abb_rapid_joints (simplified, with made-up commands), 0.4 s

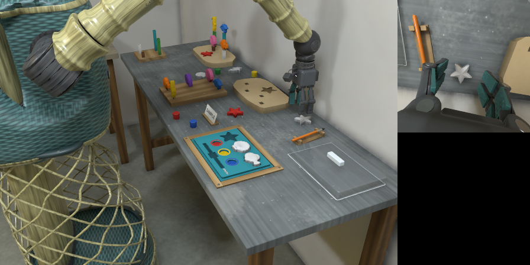R joints 127 0 10 84 -13 -44 15, 858 -138 851, 1 -1 -100, 0 100 -1, 75. Torso joints 572. Base. Camera 262 -1276 1497, 16 84 -52, 98 -21 -4
MoveAbsJ [126.9,0.5,10.3,84.1,-13.0,-43.8,15.5], v10, fine, tool0;
g_MoveTo 74.7;
Set_torso [571.5];
Set_base [0.0,0.0,0.0];

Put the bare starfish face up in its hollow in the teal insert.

MoveAbsJ [126.6,0.4,10.2,84.0,-13.1,-43.5,15.5], v10, fine, tool0;
